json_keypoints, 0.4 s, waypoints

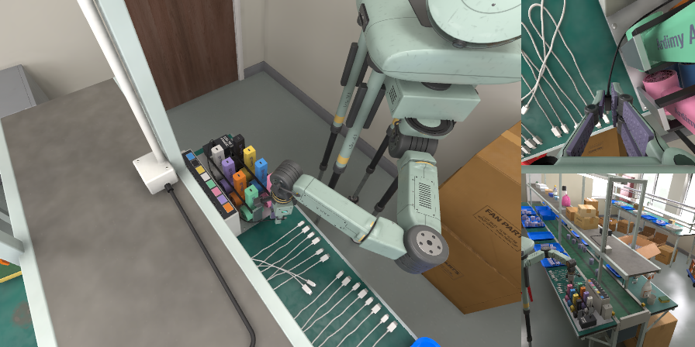R 417 -403 81, 1 -4 -100, -97 -26 0, 10. Base. Camera 831 -431 928, -57 -4 -82, -8 100 0
{"arm": {"points": [415.1, -397.9, 200.4, 431.2, -399.0, 80.6, 402.5, -406.8, 80.5]}, "base": [0.0, 0.0, 0.000]}

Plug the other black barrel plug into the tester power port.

{"arm": {"points": [423.5, -426.2, 339.2, 440.6, -443.9, 221.3, 421.9, -450.8, 221.3]}, "base": [0.0, -0.1, 0.000]}
